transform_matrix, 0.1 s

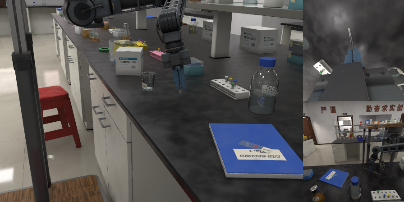R 593 -377 59, 11 -23 -97, -87 45 -21, 8. Camera 142 -1304 375, 32 88 -34, 94 -34 0
matrix: -0.487 -0.866 0.113 0.593 -0.860 0.454 -0.233 -0.377 0.151 -0.211 -0.966 0.059; gripper: 0.008

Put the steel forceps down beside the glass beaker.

matrix: -0.402 -0.914 0.060 0.610 -0.912 0.394 -0.110 -0.327 0.077 -0.099 -0.992 0.048; gripper: 0.007
